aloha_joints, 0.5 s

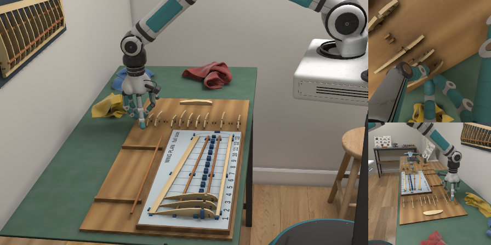R joints -16 55 76 0 49 3, 681 176 44, 0 0 -100, 98 21 0, 12, tips 0 -14 147, 112 -36 130, 8 11 146, -8 11 146, -112 -37 129. Torso joints 717. Base. Camera -86 1622 840, 34 -82 -46, -93 -36 -5
[-0.273, 0.966, 1.321, 0.006, 0.852, 0.057, 0.08, 0.000, -0.014, 0.147, 0.112, -0.036, 0.130, 0.008, 0.011, 0.146, -0.008, 0.011, 0.146, -0.112, -0.037, 0.129, 0.717, 0.000, 0.000, 0.000]

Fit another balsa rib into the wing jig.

[-0.272, 0.981, 1.316, 0.006, 0.841, 0.049, 0.06, 0.000, -0.010, 0.147, 0.113, -0.036, 0.130, 0.006, 0.009, 0.146, -0.006, 0.009, 0.146, -0.113, -0.037, 0.129, 0.718, 0.000, 0.000, 0.000]
